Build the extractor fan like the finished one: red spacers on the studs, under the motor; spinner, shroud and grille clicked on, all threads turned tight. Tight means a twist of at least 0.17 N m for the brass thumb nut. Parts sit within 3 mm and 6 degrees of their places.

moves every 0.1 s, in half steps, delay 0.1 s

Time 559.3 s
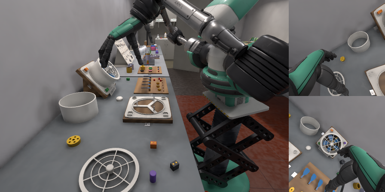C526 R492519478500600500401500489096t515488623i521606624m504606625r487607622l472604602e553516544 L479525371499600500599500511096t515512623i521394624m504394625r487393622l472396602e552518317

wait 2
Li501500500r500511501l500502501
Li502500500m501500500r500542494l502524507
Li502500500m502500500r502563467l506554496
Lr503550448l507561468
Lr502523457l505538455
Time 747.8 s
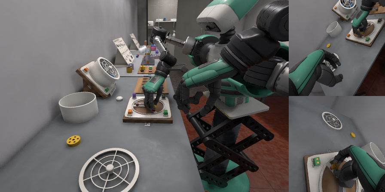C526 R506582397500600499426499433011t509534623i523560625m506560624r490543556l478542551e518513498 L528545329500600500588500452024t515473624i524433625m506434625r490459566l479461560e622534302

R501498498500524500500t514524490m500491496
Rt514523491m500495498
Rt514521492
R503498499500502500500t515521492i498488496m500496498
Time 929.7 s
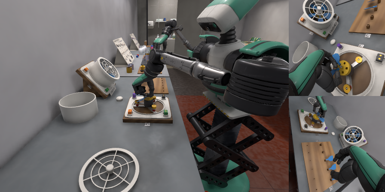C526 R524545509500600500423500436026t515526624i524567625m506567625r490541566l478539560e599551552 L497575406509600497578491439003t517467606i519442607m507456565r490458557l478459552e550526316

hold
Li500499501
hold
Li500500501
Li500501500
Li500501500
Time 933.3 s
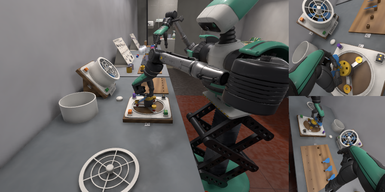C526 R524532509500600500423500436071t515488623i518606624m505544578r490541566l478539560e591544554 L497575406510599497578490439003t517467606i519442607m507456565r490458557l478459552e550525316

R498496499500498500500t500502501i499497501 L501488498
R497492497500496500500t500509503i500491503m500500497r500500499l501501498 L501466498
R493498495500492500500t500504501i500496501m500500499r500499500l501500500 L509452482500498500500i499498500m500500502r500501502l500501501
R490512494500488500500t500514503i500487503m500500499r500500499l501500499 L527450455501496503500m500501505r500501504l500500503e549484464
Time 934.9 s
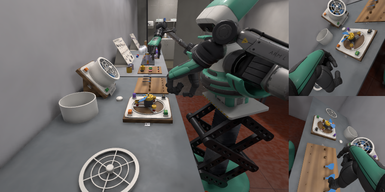C526 R515549503500600500449500414043t515507621i516586621m506544574r490540566l478539560e590544554 L527551356502600500585498447004t517467606i518440608m507457574r490459565l478461559e609536299

R486532492500484500500t500501491m500500501r500499500 L554472412499494502500
R486532492500484500500t500502486i499504492m500500501r500500501e497496501 L552472415499494502500e554532522
R487532490500484500500t501507487i500499492e489496500 L543482427500496500500e541530517
R487530490501486503500t500503493i500496492 L530500448500498500500
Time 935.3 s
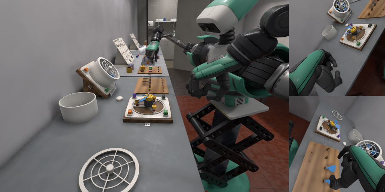C526 R512556501501600499460500409035t516513614i515582615m506543574r490540566l479539560e588543554 L538545338500600500587500451004t517467606i518440608m507457574r490460566l479461560e625543303

R487534490502486501500t501503497i501496494 L517512470
R484532491500484500500t500504499i501495498 L507506488
R485532489500484500500t501505500i501495500 L502502496
R487532490500484500500t500504500i500495500
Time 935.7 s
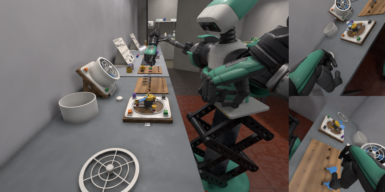C526 R510563499500600500470500405027t516518607i516577607m506543574r490540566l479539560e585542554 L543545330500600500587500451004t517467606i518440608m507457574r490460566l479461560e629546306

R489532491500484500500t500503500i500495500
R487532490499484502500i500495500
R487532490499486502500t501507500i501495500
R487532490500486500500t501508500i501495500
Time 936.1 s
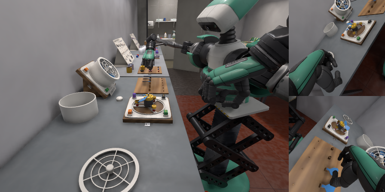C526 R507570497500600500482500402020t516523607i517571608m506543574r490540566l479539560e582540554 L543546330500600500587500451004t517467606i518440608m507457574r490460566l479461560e629546306

R488532493500486500500t501509500i501495500
R488534493500486500500i500495500
R492538494500490500500t500499500i500495500
R497540497t500498500
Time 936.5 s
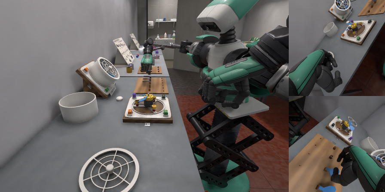C526 R504577495500600500492500400007t517532607i518564608m506543574r490540566l479539560e578538554 L543546330500600500587500451004t517467606i518440608m507457574r490460566l479461560e629546306

R500532500t500500499
R500516500i500497499l500500499
R500504500t501508496i502492496m500500497r500500497l500500498
Rt500501500i500499500m500501500r500500499l500500499
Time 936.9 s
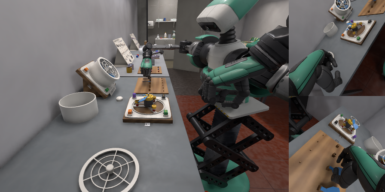C526 R504583495500600500494500400006t517532606i518561608m506543574r490540566l479539560e577538554 L543546330500600500587500451004t517467606i518440608m507457574r490460566l479461560e629546306

Ri500503501m500500501r500500501l500500501
R500508500l500500501
R501524503t500499501r500500501
R503534503
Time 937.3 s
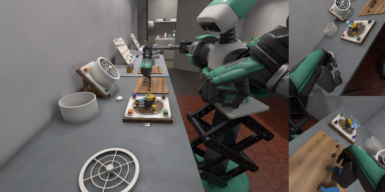C526 R504584495500600500494500400004t517533606i518561607m506543574r490540566l479539560e577538554 L543546330500600500587500451004t517467606i518440608m507457574r490460566l479461560e629546306

R501536503
R500526500
hold
hold
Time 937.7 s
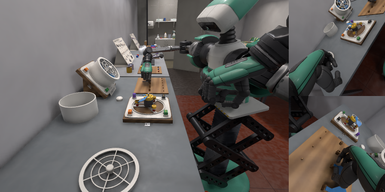C526 R504590495501600500494500400004t518533606i518562608m506543574r490540566l479539560e577538554 L543546330500600500587500451004t517467606i518440608m507457574r490460566l479461560e629546306

hold
Rt500505500i500495500
hold
Rt500500499i500495500
R501500498t500499499i500495500
